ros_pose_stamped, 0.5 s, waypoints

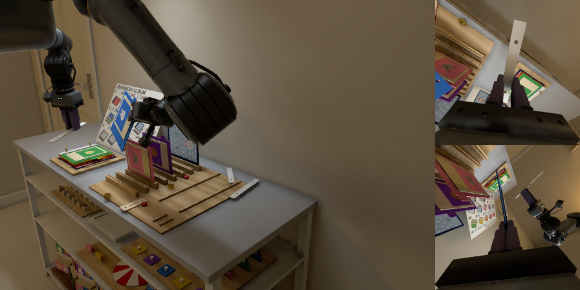R 374 -99 274, 46 85 -27, -75 53 39, 5. L 406 172 211, 10 0 -99, 1 100 0, 19. Base. Camera -515 -703 555, 88 33 -34, 34 -94 -1
right_pose: {position: {x: 0.3740, y: -0.0993, z: 0.2737}, orientation: {x: -0.256, y: 0.754, z: 0.412, w: 0.442}}
right_gripper: {position: 0.0054}
left_pose: {position: {x: 0.4059, y: 0.1718, z: 0.2112}, orientation: {x: 0.003, y: 0.999, z: 0.001, w: 0.051}}
left_gripper: {position: 0.0192}
base: {forward: 0.0000, left: 0.0000, turn_left: 0.000}

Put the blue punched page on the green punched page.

right_pose: {position: {x: 0.3680, y: -0.0888, z: 0.2777}, orientation: {x: -0.103, y: 0.750, z: 0.479, w: 0.445}}
right_gripper: {position: 0.0003}
left_pose: {position: {x: 0.4060, y: 0.1721, z: 0.2113}, orientation: {x: 0.003, y: 0.999, z: 0.001, w: 0.051}}
left_gripper: {position: 0.0154}
base: {forward: -0.0001, left: -0.0001, turn_left: 0.000}
